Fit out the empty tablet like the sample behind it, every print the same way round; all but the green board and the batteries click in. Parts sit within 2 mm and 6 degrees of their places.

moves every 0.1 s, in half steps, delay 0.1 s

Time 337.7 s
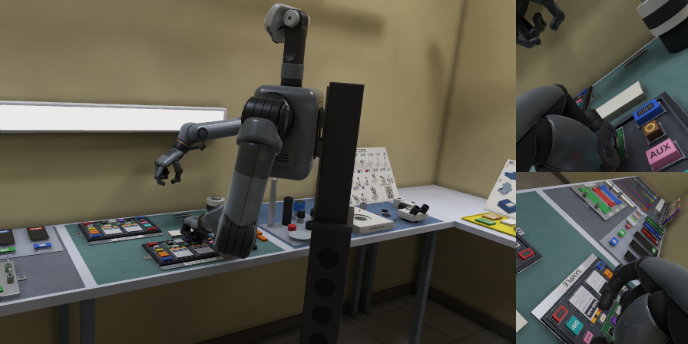C512 R423607650500600500424500435016t517524607i526569609m506544574r487540567e523544698 L455646612476592530558539428000t536436579i521485592m506456575r487460567e494594493

L510450512500504500500i502467524
L525478529500510500500i502466525e483502516
L536502542500514500500i502472522e488508527
L536508547500514500500i502472522e492510532
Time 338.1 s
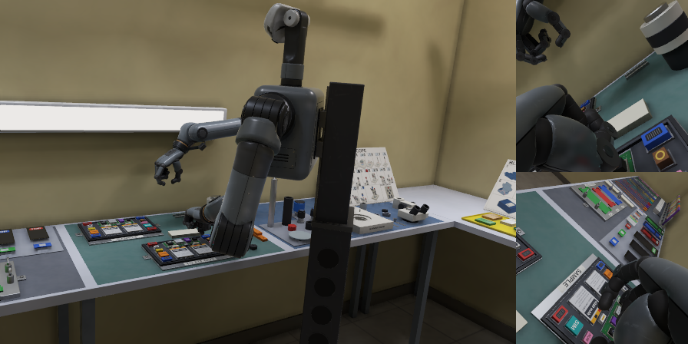C512 R423607650500600500424500435016t517524607i526569609m506544574r487540567e523544698 L459640616477592531554539426000t536436579i521485592m506456575r487460567e491595495

L531510535500510500500i502471522e495508527
L515512515i502470523e500504513
L504512502500502500500e503502504
L498512499i502468524
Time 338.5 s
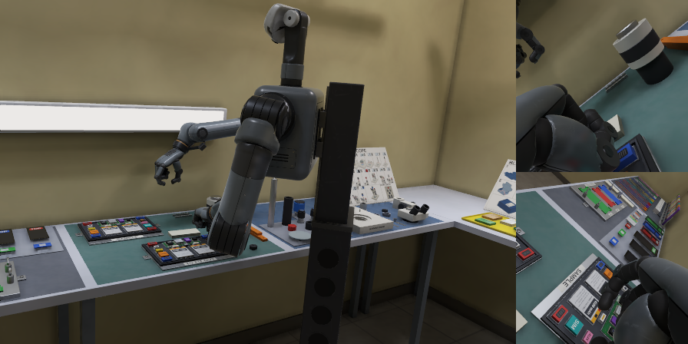C512 R423607650500600500424500435016t517524607i526569609m506544574r487540567e523544698 L464642622479592532550539422000t536437579i521485592m506456575r487460567e490596499

L500508500i502467524
Li502467525
Lt492521508i502466525
Li502472522
